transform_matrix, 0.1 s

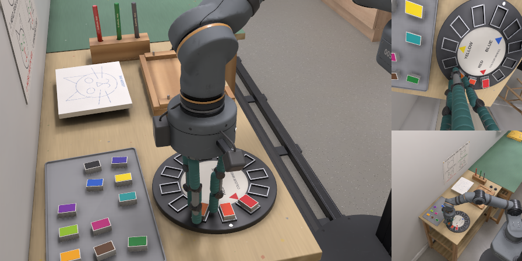R 564 137 771, 1 2 -100, -51 -86 -3, 29. Camera 690 660 1321, -18 -79 -59, -98 22 0
matrix: 0.858 -0.514 0.012 0.564 -0.514 -0.857 0.023 0.137 -0.002 -0.025 -1.000 0.771; gripper: 0.029

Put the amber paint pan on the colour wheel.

matrix: 0.858 -0.514 0.011 0.564 -0.514 -0.857 0.023 0.137 -0.002 -0.025 -1.000 0.775; gripper: 0.039
